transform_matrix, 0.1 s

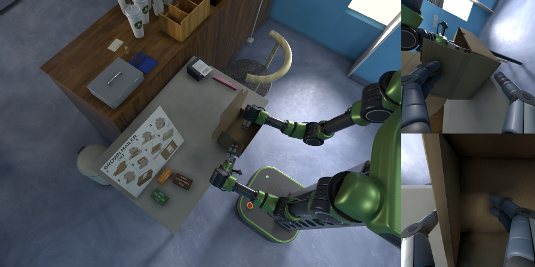R 485 -167 799, -1 1 -100, -8 100 1, 77, tips 0 -48 146, 12 46 147, -12 47 146. L 442 77 852, 14 -95 -28, -31 23 -92, 99, tips 0 58 146, 12 -59 146, -12 -58 147. Base. Camera 389 567 2170, 19 -34 -92, -82 -57 4
right matrix: -0.996 -0.084 -0.011 0.485 -0.084 0.996 0.012 -0.167 0.010 0.013 -1.000 0.799; gripper: 0.077; thumb: 0.000 -0.048 0.146; index: 0.012 0.046 0.147; middle: -0.012 0.047 0.146
left matrix: -0.941 -0.308 0.137 0.442 -0.213 0.228 -0.950 0.077 0.261 -0.924 -0.280 0.852; gripper: 0.099; thumb: 0.000 0.058 0.146; index: 0.012 -0.059 0.146; middle: -0.012 -0.058 0.147
base: 0.000 0.000 0.000

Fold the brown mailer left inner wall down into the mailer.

right matrix: -0.997 -0.079 -0.023 0.483 -0.078 0.997 -0.026 -0.167 0.025 -0.025 -0.999 0.786; gripper: 0.086; index: 0.012 0.048 0.147; middle: -0.012 0.061 0.146
left matrix: -0.940 -0.289 0.182 0.446 -0.299 0.436 -0.849 0.061 0.166 -0.852 -0.496 0.849; gripper: 0.071; thumb: 0.000 0.038 0.146; index: 0.012 -0.041 0.147; middle: -0.012 -0.043 0.148
